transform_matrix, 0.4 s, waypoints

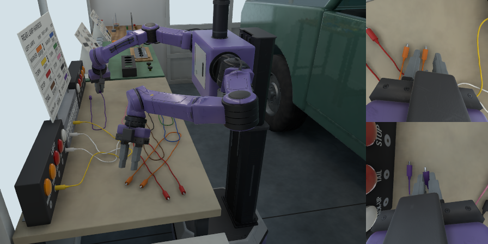R 579 -300 51, 13 -37 -92, -94 -34 0, 12. L 450 403 61, 24 44 -86, 87 -49 0, 30. Base. Camera 423 1214 626, -16 -87 -46, -98 18 0
right matrix: 0.311 -0.941 0.133 0.579 -0.867 -0.338 -0.366 -0.300 0.389 -0.002 -0.921 0.051; gripper: 0.012
left matrix: 0.419 0.874 0.244 0.450 0.756 -0.485 0.440 0.403 0.503 0.000 -0.864 0.061; gripper: 0.030
base: 0.000 0.000 0.000

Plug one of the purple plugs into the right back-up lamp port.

right matrix: 0.691 -0.661 0.294 0.581 -0.609 -0.751 -0.256 -0.270 0.390 -0.002 -0.921 0.079; gripper: 0.000
left matrix: 0.413 0.879 0.240 0.449 0.759 -0.478 0.442 0.406 0.503 0.000 -0.864 0.061
